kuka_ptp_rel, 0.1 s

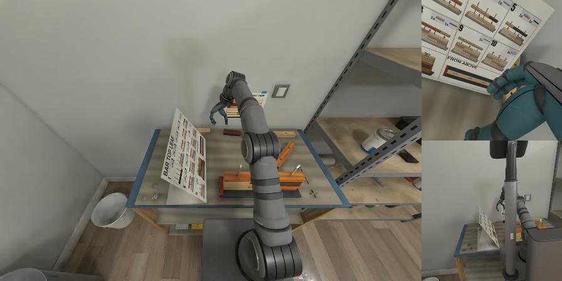R joints -6 47 0 41 19 86 -58, 572 112 255, -19 -24 -95, 38 87 -30, 54, tips 12 6 105, 18 72 105, 4 73 106. Torso joints 591. Base. Head 0 47. Camera 20 159 713, 68 0 -73, 0 -100 0

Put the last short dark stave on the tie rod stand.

PTP_REL {A1 1.73, A2 0.67, A3 0.04, A4 1.56, A5 1.96, A6 -4.27, A7 1.91}
GRIP(53.5)
